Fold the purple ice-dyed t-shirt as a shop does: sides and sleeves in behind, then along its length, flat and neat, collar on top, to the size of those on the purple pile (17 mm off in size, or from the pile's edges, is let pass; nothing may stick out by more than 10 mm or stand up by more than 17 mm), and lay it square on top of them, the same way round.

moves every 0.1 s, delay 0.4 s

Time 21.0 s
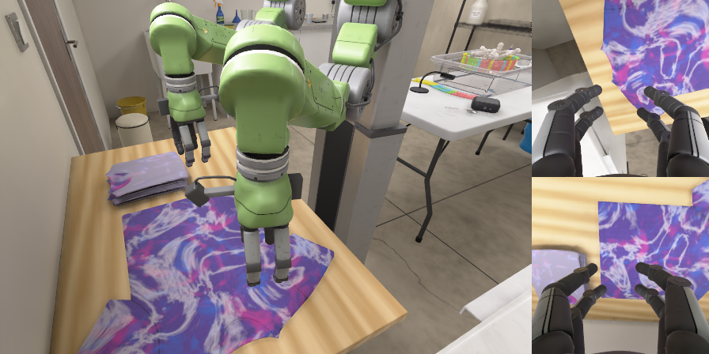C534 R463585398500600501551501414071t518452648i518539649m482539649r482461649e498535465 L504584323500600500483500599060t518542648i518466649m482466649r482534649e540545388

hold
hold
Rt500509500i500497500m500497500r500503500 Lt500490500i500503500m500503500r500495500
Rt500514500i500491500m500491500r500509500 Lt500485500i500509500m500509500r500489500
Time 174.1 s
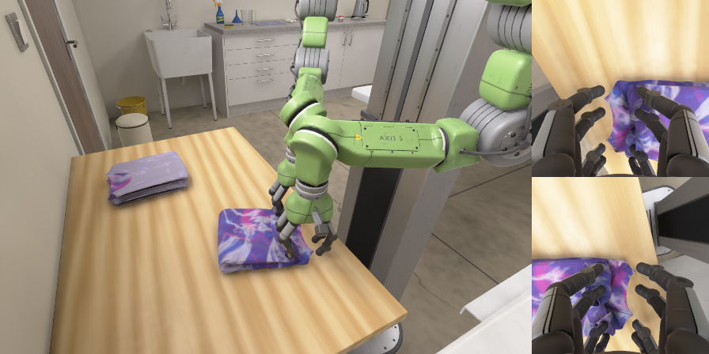C534 R524621392499600500599501513045t518469647i518530647m482530647r482470647e537552467 L527621362500600500401500487044t519530647i518470647m482469647r482530647e603552365

L501500501
R500500500
hold
L500499500
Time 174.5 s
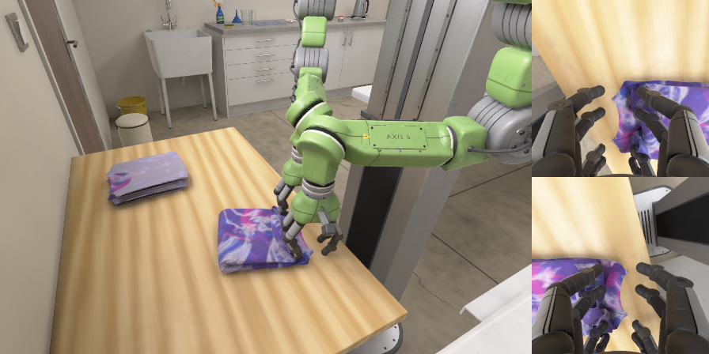C534 R527621392499600500599501513045t518469647i518530647m482530647r482470647e536552468 L530621362500600500401500487044t519530647i518470647m482469647r482530647e606551365

R500496500 L500496500
R499492500500500499500t500501500 L499492500500500499500
R498489500 L498490500
R496489500500500498500 L496489500
R493489500 L493489499500500499500
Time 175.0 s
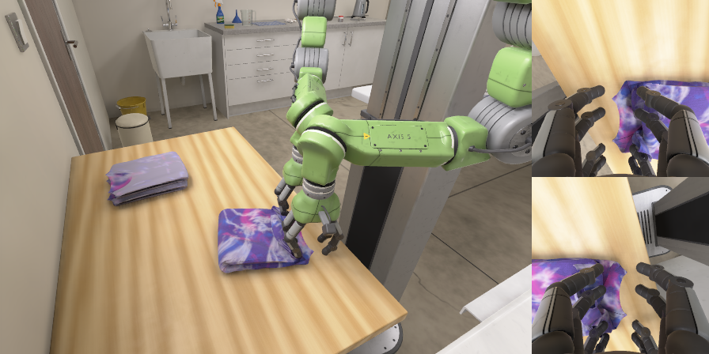C534 R527621392500600500599500513045t518469647i518530647m482530647r482470647e536552469 L530621362500600500401500487044t519530647i518470647m482469647r482530647e607551365

R489489499i500499500m500499500r500501500 L489489499500500498500t500499500m500501500r500499500
R484490498501500499500 L484489498500500498500
R480490498501500498500t500501500 L481490498500500498500i500501500
R477491498500500498500 L477491498500500498500
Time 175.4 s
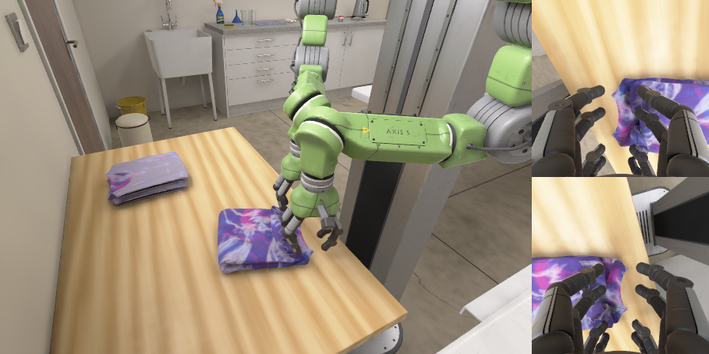C534 R526617392502600500599498513044t518470647i518530647m482530647r482470647e537551468 L529617362501600500401501487044t519530647i518470647m482469647r482530647e605551365

R474492497500500498500i500498500m500499500r500501500 L473493497500500498500t500499500i500502500m500502500r500499500
R470494496i500499500 L470494497500500498500i500501500m500501500
R468496496501500499500t500501500i500499500m500499500r500501500 L468495496500500498500
R466497496500500498500 L467497496500500498500
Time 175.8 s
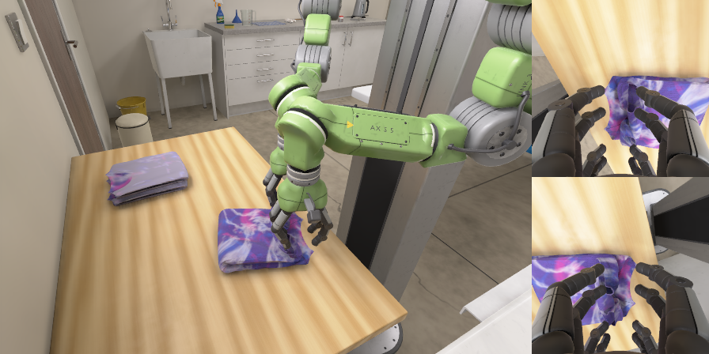C534 R519612391504600500599496513043t518470647i518530647m482530647r482470647e537550466 L522613361504600500401504487043t519529647i518470647m482470647r482530647e598552365

R466499496500500498500i500498500m500498500r500502500 L466499496501500498500m500501500r500499500
R465500496500500499500i500499500m500499500r500501500e487494480 L466500497e477503499
R466501496501500499500 L467501496500500499500t500499500i500501500e464504498
R469503497500500499500 L469503497500500498500e464503498
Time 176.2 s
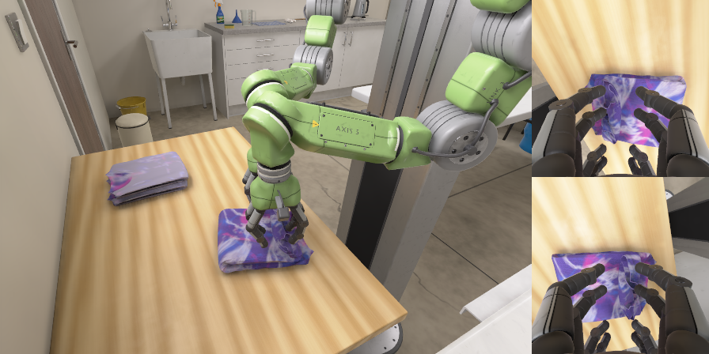C534 R507610390507600501599493513041t518471647i518529647m482529647r482471647e536549459 L510610360507600500401507487042t519529647i518471647m482471647r482529647e584555364

R472505498500500499500 L471504497500500498500e466501498
R474505497500500499500 L475504497500500499500
R477506498500500499500t500501500 L478505498500500499500m500501500r500499500
R482506498500500499500 L483507499500500499500
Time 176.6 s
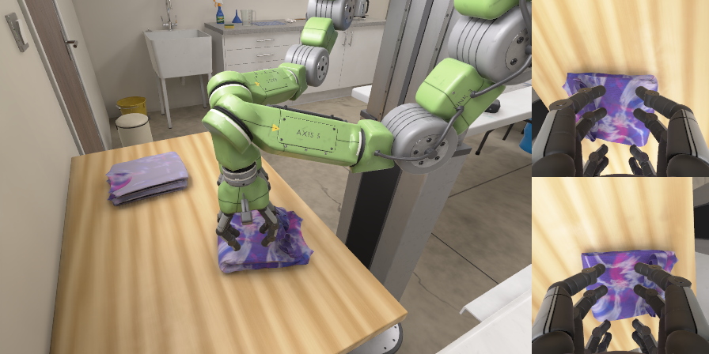C534 R492611388510600501599490513040t518472647i518528647m482528647r482472647e531548451 L496611358509600501401510487041t519528647i518472647m482472647r482528646e568556364

R487507499 L487507499500500499500
R490507499500500499500 L490507499
R494507500i500499500m500499500r500501500 L493507499500500499500t500499500i500501500
R496506499 L496506500
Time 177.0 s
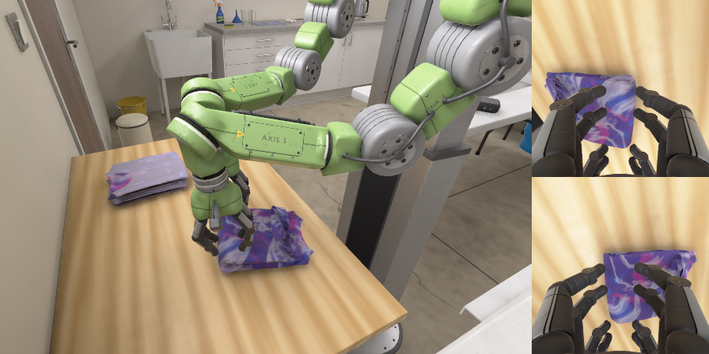C534 R481613386512599501598488513039t518472647i518528647m482528647r482472647e525548445 L485613356512599502402513487040t519528647i518472647m482472647r482528646e556556362

R498506500500500500500 L498505501
L500503501500500500500
L501501500
R501500501500500500500
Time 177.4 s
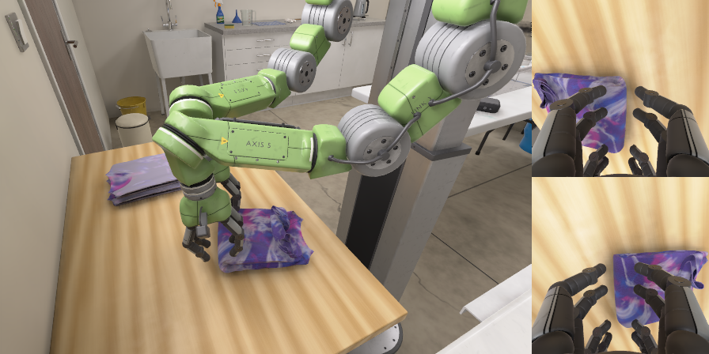C534 R478616386514599501598486513039t518473647i518527647m482528647r482472647e521548442 L481617356515599502402515487039t519527647i518472647m482473647r482528646e550556362

hold
hold
R501499500
hold
R502498500 L501499501
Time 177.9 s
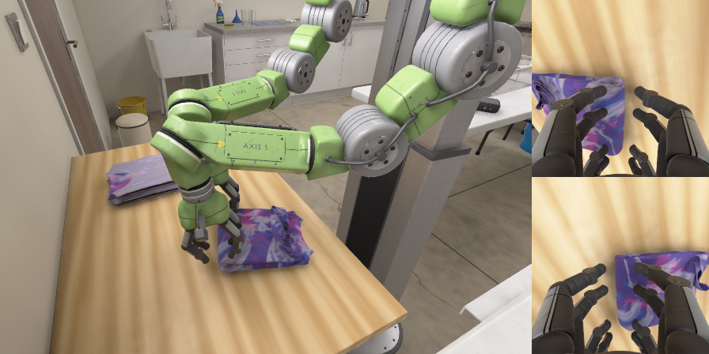C534 R477618386514599502598486513038t518473647i518527647m482527647r482473647e520549441 L481618356515599502402515487038t519527647i518473647m482473647r482528646e549556362

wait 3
R501502501 L501501500
R501504501 L501503500
R500505501 L501505501
R500506501 L501506501
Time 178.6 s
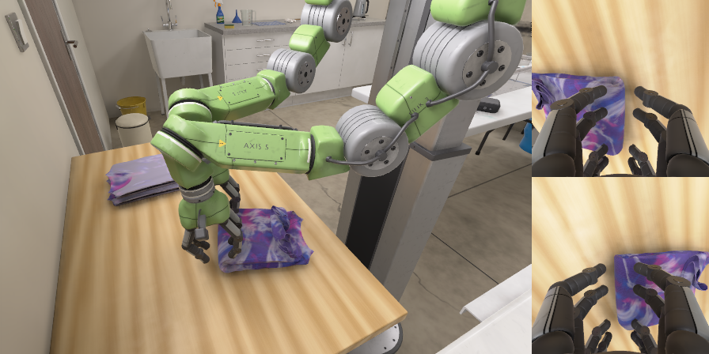C534 R477617386514599502598486513038t518473647i518527647m482527647r482473647e521549441 L481618356515599502402515487038t519527647i518473647m482473647r482528646e549556362

R501507501 L501506501
R501507500 L501507501
R501507500 L501507501
R501507501 L501507500
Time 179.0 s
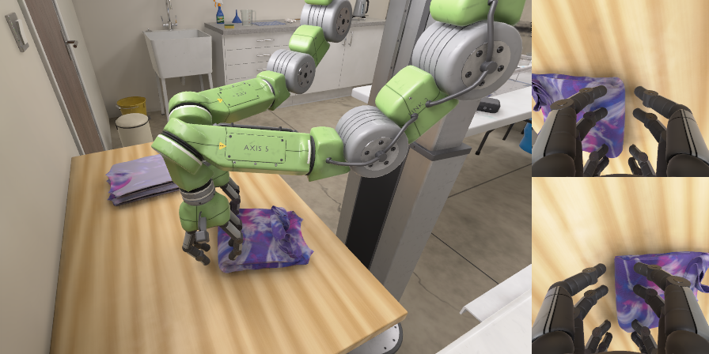C534 R477619386514599502598486513038t518473647i518527647m482527647r482473647e521549441 L481620356515599502402515487038t519527647i518473647m482473647r482528646e549557362

R501507501 L500506501
R500507501 L500506501
R500506501 L501505501
R500504501 L501504501
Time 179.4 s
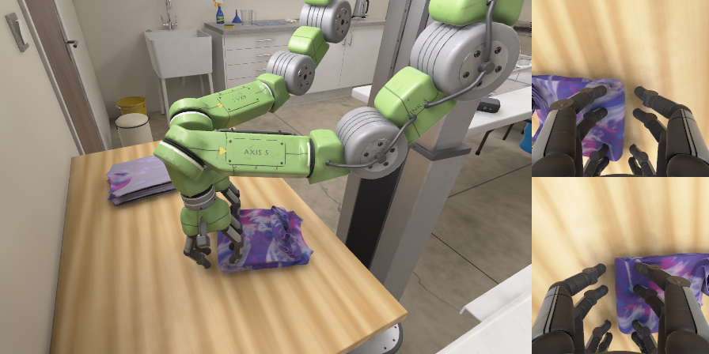C534 R477622386514599502598485513038t518473647i518527647m482527647r482473647e520550441 L481623356515599502402515487038t519527647i518473647m482473647r482528646e549557362

L501503501i500500499
Rt500503500i500498500m500497500r500503500 Lt500498500i500503500m500503500r500497500
R502501501500500499500t500505499i500493498m500493498r500507498 L502500500500500499500t500497499i500505499m500505499r500496499
R503501501500500498500t500502500i500498500m500498500r500502500 L503500500t500491497i500514496m500514496r500487496
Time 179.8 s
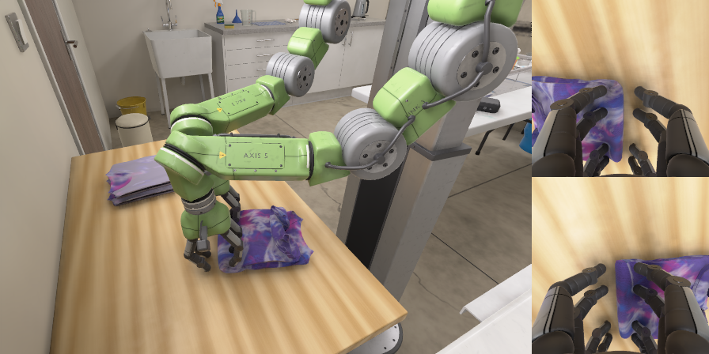C534 R477625386515599502598485513038t518473647i518527647m482527647r482473647e520551441 L481625356515599502402515487038t519527647i518473647m482473647r482528646e548558362

R503501501500500498500t500503499i500495499m500495499r500505499 L503500501500500498500t500497500i500503500m500504500r500496500
R503501501501500498500t500510497i500485496m500485496r500514496 L503500501500500498500t500494499i500508498m500509498r500492498
R504501501501500497500t500504501i500497501m500497501r500504501 L503500501500499497500t500502502i500498502m500498502r500503502
R504500501500500497500t500502501i500498501m500498501r500502501 L504500500500499497500t500497501i500502501m500502501r500498501
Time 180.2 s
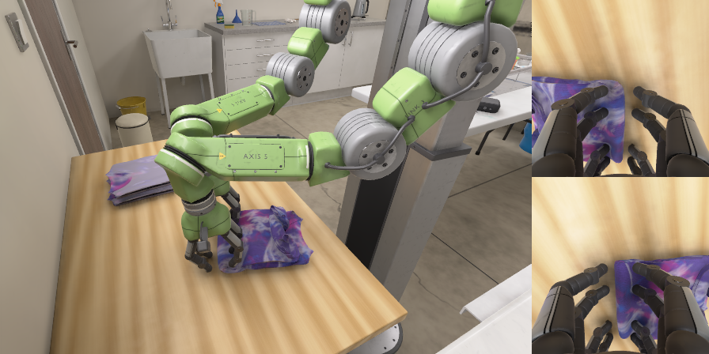C534 R477625386516599502598484513032t518476646i518524646m482524646r482477646e520551441 L481625356516599502402516487033t519525646i518476646m482475646r482525646e548558362

R503500501500500497500t500501502i500501502m500501502r500498502 L503500500501500496500t500498501r500499502
R504500501500500496500t500509496i500486495m500486495r500514495 L503500501501500496500t500494498i500507498m500507498r500493498
R504500500501500495500t500520491i500472487m500472487r500529486 L503500501500500495500t500484493i500523490m500523490r500477490
R503500501501500494500t500526486i500463479m500463479r500538478 L503500501500500494500t500475487i500535480m500535480r500465480
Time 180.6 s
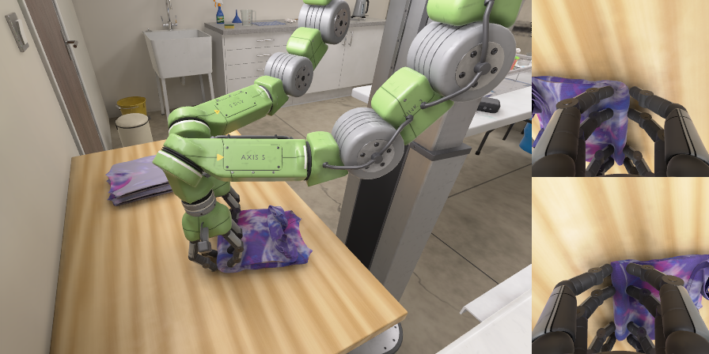C534 R479626386519598503597481513019t518482646i518517645m482517645r482484645e519551440 L483626356519598502403519486022t519520646i518482645m482482645r482519645e547557362

R502500501501500494500i500470482m500469481r500531481 L503500501501500494500t500477488i500532481m500533481r500467481
R503500501501500494500t500520490 L503500500501500494500t500480490i500528483r500470483
R503501501500500495500r500531482 L503500500500500495500
R503501501500500497500 L503499500500500497500i500529483
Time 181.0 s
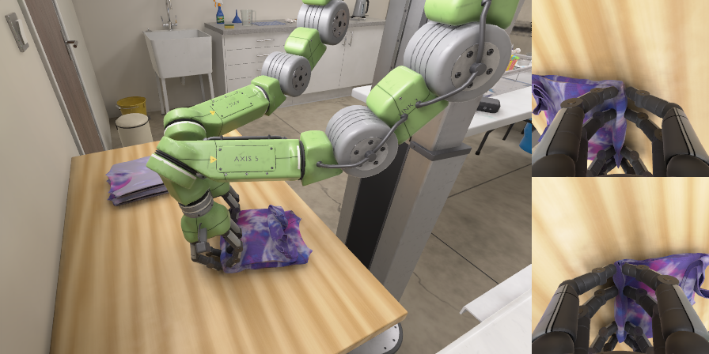C534 R480625386525597503596474513003t518489643i518508643m482510643r482490643e517550439 L484626357526597503404526487003t519511643i518492643m482490643r482511643e545556361

R504500501m500469481 L504500501t500480489i500529482r500470482
R504500501500500499500t500520489m500468481r500531481 L504500501500500499500i500530482m500530482
R503500501 Lr500469482
Ri500470482
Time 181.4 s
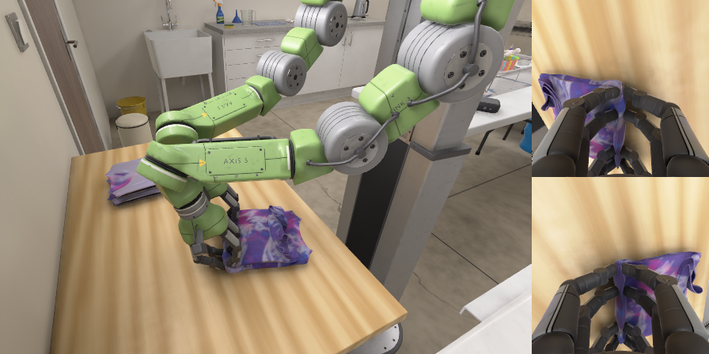C534 R481625386533594504594467513002t518490643i518508643m482510643r482491643e514549437 L485626357533594504407533487002t519510643i518492643m482492643r482510643e540555361

L501500500
Lt500479489i500530481
hold
hold
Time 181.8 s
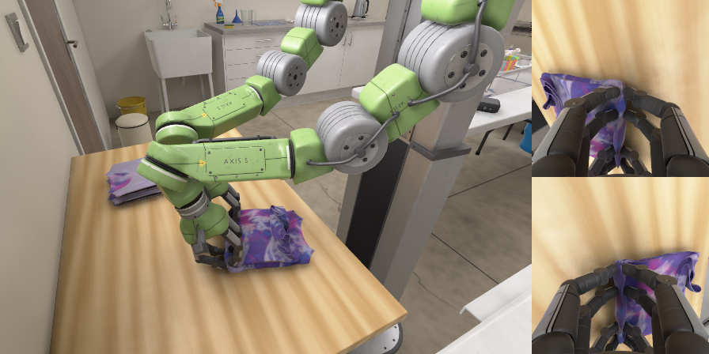C534 R482625387534594504593466513002t518490643i518508643m482510644r482491643e514549437 L485625357534594504407534487002t519510643i518493643m482492643r482509644e540555361

Lm500531481r500469481
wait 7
R502497501500500502500 L502497501500500501500
R504494501500500503500 L504494501500500503500
R505492501500500504500 L505491501499500504500
R505490501500500504500 L505490501499500504500
R504489501499500505500t500521489 L504489501499500505500
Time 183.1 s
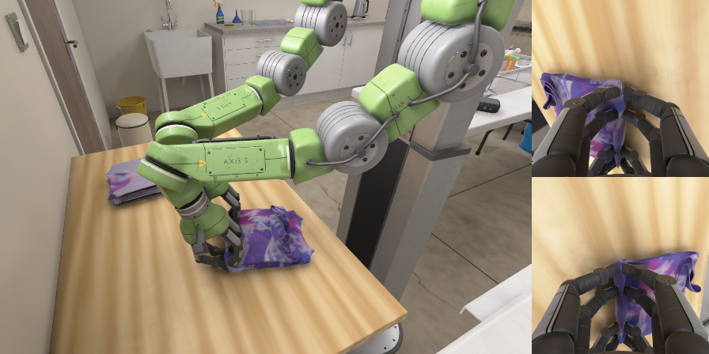C534 R482625387534594504593466512002t518490643i518508643m482510644r482491643e514549437 L485625357534594505407534487002t519510644i518492643m482492644r482509644e540555361

R504489501499500505500 L504489501500500505500t499478488
R504489500499500505500r500532481 L504488501500500505500
R505488500500500505500i500470481 L504488500499500505500
R505487501500500505500m500468480r500532480 L505487500499500505500t500478488
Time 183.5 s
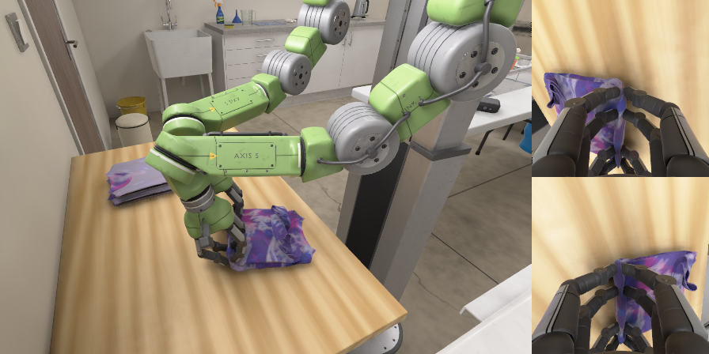C534 R483622387529596504595471512002t518490644i518508643m482510644r482491644e518549439 L487622357529596504405529487002t519510644i518492643m482492644r482509644e545555362

R505486501499500506500r500533480e510494508 L505487501499500505500e508501501
R505486501499500506500 L506486501499500506500
R505485501499500506500 L505485501499500507500i500531481
R505485501500500506500 L505485501499501507500
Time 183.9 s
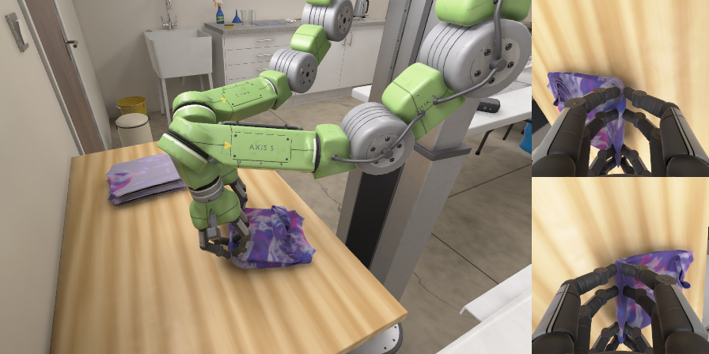C534 R484617387521598503597478513002t518490644i518508643m482510644r482491644e522549442 L488617357521598503403522486002t518510644i518492643m482492644r482509644e551555362

R505484501500500507500t500522488m500467480 L504484501499501506500
R504484501499500507500r500533479 L504484501499500506500
R504484501499500507500 L504484501500500507500i500531480m500531480r500468480
R504483501499500507500 L504484501500500507500
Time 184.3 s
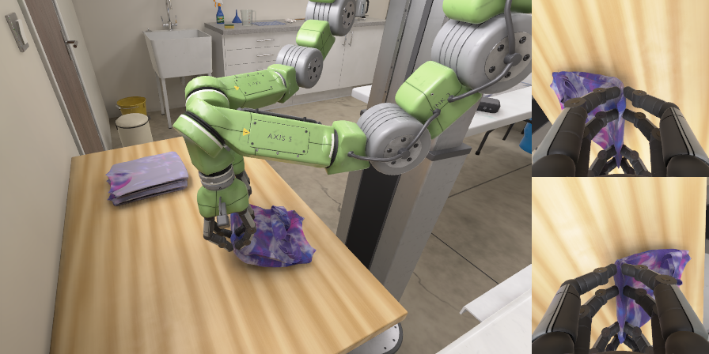C534 R486611387513599501598487513002t518490644i518508643m482510644r482491644e526547446 L490611357512599501402512486002t519510644i518493643m482492644r482509644e558556363

R504483501499500507500 L504483501499500507500
R503483501499500507500 L503484501499500507500
R503483501500500507500i500470481 L503484501499500507500
R503483501500500508500 L503483500499500507500
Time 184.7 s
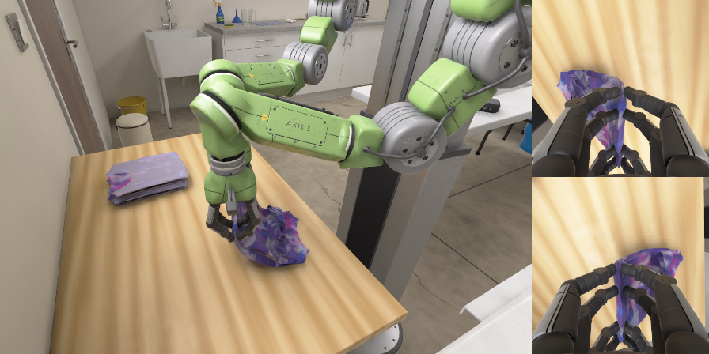C534 R487605387503600500599497513002t518490644i518508643m482510644r482490645e530546449 L491605358503600500401503487001t519510644i518493644m482492644r482509644e564555363

R503484501499500508500 L502483500499500508500
R502483500499500507500 L501483501499500508500
R501483500499500507500 L502483501499500507500
R500483500499500508500 L501483500499500507500
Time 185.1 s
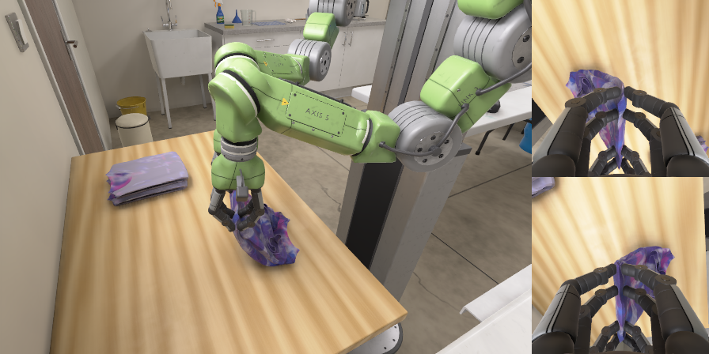C534 R488598387493600499599507513002t518489644i518507643m482509644r482490645e532545453 L492598358492600499401492487001t519510644i518493643m482492644r482509644e570555364

R500484501499500508500 L500484500499500507500
R500484501500500507500r500534478 L500485501499500507500
R500484501500500507500i500470481 L500485501499500507500
R499484500499500508500 L499485500499500508500t500477487
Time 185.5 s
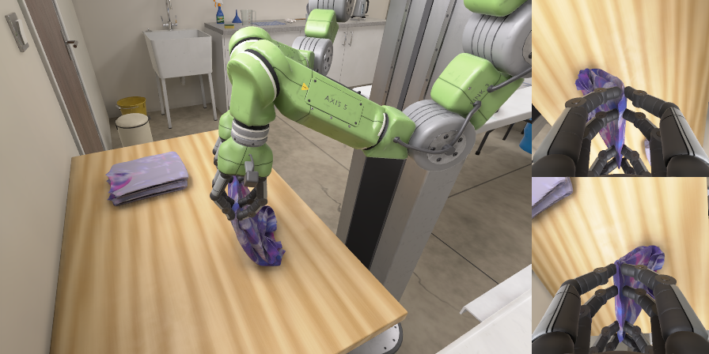C534 R488591387482598497597518513002t518489644i518507643m482509644r482490645e534544456 L492591358482598497403482487001t519511645i518493643m482492644r482509644e575555364

R498485500499500508500 L499485500499500507500
R498486500499500507500 L498485500499500507500
R498486500499500507500 L497485500499500507500
R497486500499500507500t500523487 L497487500499500507500i500530481
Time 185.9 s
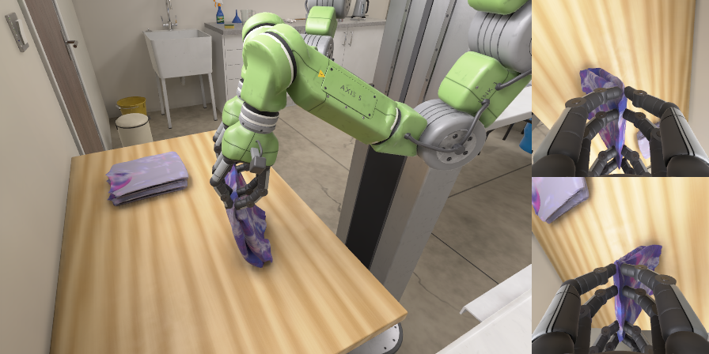C534 R487584387472596496595529513002t518489645i518507643m482509644r482490645e535542458 L491584358472596496405471487001t519511645i518494643m482492644r482510644e579554364

R497487500500500507500 L497487500499500507500
R497488500500500506500 L497488500499500506500
R497488500499500506500 L497488500499500506500
R496488500499500506500 L496489500500500506500
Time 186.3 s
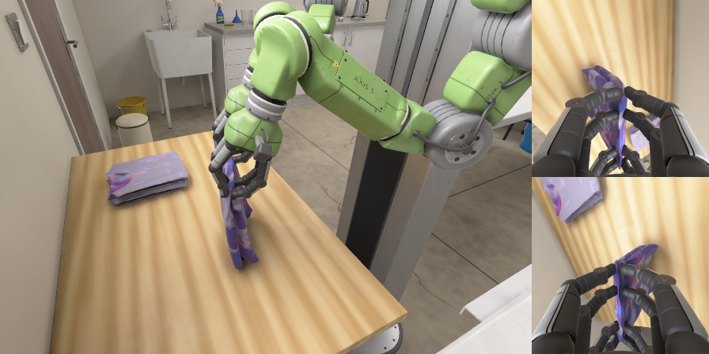C534 R486578387462592494591539512002t518489645i518507643m482509644r482490645e536542460 L490578357462592495408462488001t519511645i518494643m482492644r482510644e582554364

R496490500499500506500 L496489500499500506500
R496490500500500506500 L496490500499500505500
R496491500500500505500 L496491500499500505500
R496491500499500505500r500535477 L496492499500500505500
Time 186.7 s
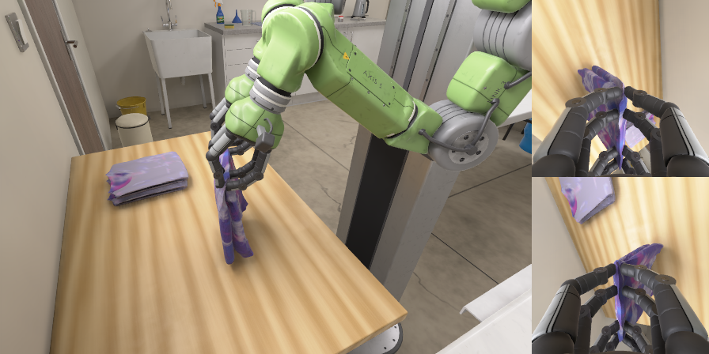C534 R484573387454589493588547512002t518489645i518507643m482508644r482489645e536541460 L488573357454589494412454488001t519511645i518494643m482492643r482510644e584554364

R496492500499500504500 L496492500500500505500
R497493500500500504500 L496492500499500504500
R497494500500500504500 L497494500499500503500
L498496500500500502500
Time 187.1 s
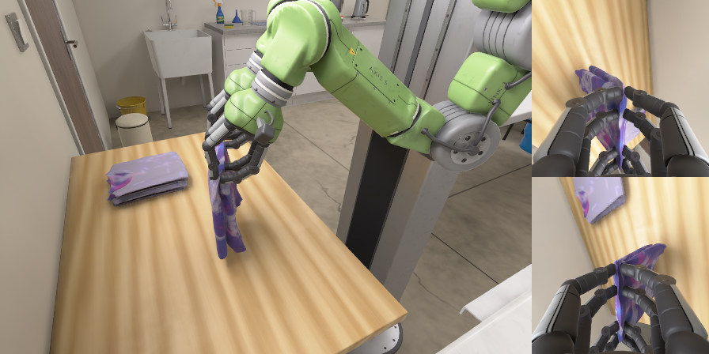C534 R482569387448585493584553511002t518489645i518507643m482508644r482489645e536541461 L486569357448585492416447489001t519511645i518494643m482492643r482510644e585555364

R499498500
R500499500
hold
hold
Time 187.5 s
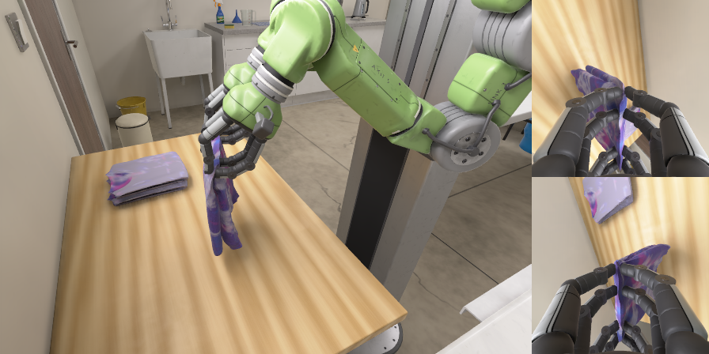C534 R480566387443582492581557511002t518489645i518507643m482508643r482489645e536541461 L484567357444582492419443489001t519511645i518494643m482493643r482510644e585555364

hold
hold
R500500501
hold
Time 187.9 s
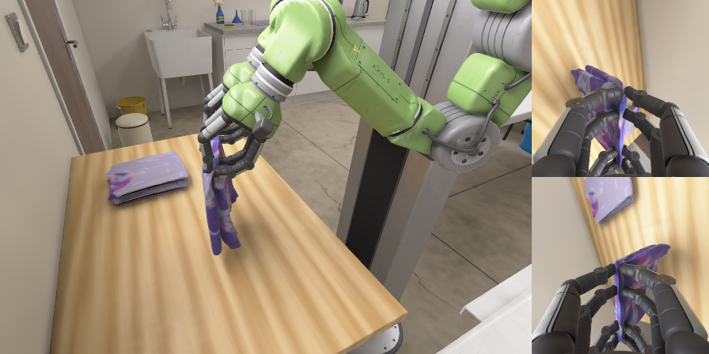C534 R480566386443582492581558511002t518489645i518507643m482508643r482489645e536541461 L484566357443582492419443489001t519511645i518494643m482493643r482510644e585555364

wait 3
B499497500
B498490500
B495478500
B492466500
B490456500
B488448499
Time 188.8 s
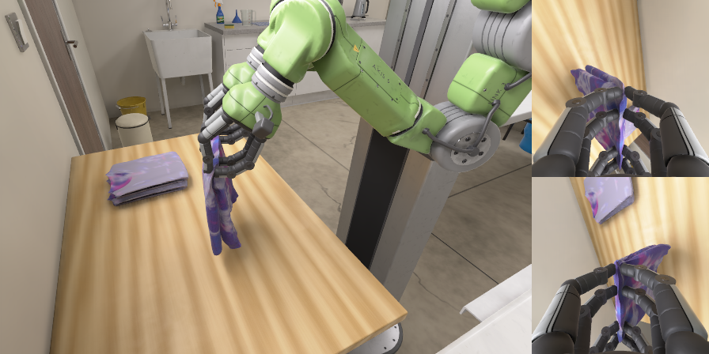C534 R480566387443582492581558511002t518489645i518507643m482508643r482489645e536541461 L484567357443582492419443489001t519511645i518494643m482493643r482510644e585555364

R501500505499500500500 B487442499
R501500501 B486438499
B486438500
B486439500
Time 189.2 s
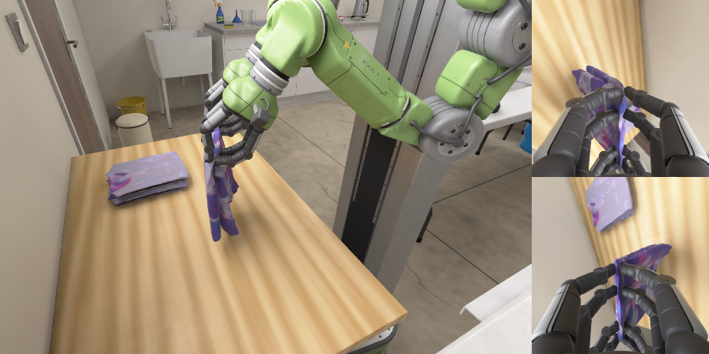C534 R479566398443582493581558511002t518489645i518507643m482508643r482489645e535541474 L482567369443582493419443489001t519511645i518494643m482493643r482510644e583555377

B487443500
B488448500
L501500499 B490457500
B492466499
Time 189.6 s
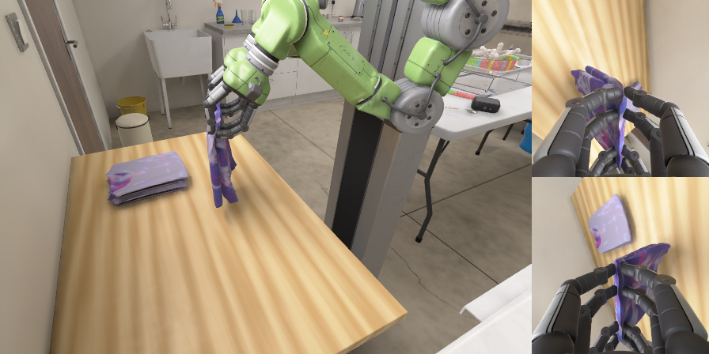C534 R476566425443582492581557511002t518489645i518507643m482508643r482489645e532541500 L479566396443582492419443489001t519511645i518494643m482493643r482510644e580555403

B495478499
B498489500
hold
hold
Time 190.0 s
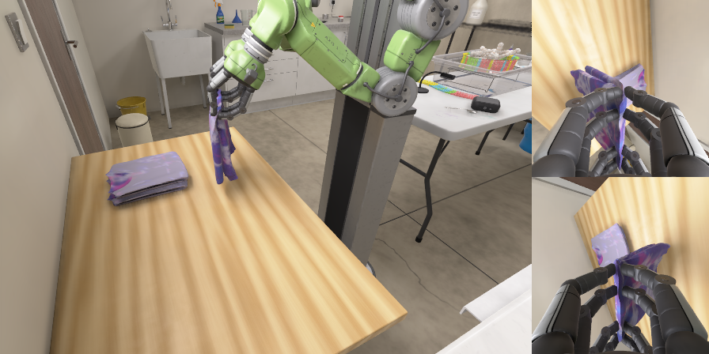C534 R473566448443582492581557510002t518489645i518507643m482508643r482489645e529541522 L477566419443582492419443489001t519511645i518494643m482493643r482510644e578555425

hold
hold
hold
hold
